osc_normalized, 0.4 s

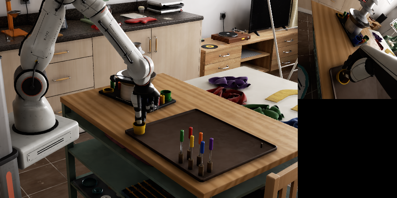R 456 -206 924, -13 -6 -99, 90 41 -14, 0, tips 21 56 176, 33 74 178, 9 76 177, -14 57 92, -30 56 83. Base. Camera -938 -1165 1703, 78 51 -37, 55 -84 0

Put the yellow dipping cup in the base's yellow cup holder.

[0.083, 0.340, 0.186, 0.000, -0.004, 0.241, 1.00, 0.006, 0.031, -0.006, -0.005, -0.012, -0.002, -0.002, -0.017, -0.005, 0.001, 0.001, -0.030, 0.005, 0.007, -0.023, 0.000, 0.000, 0.000]
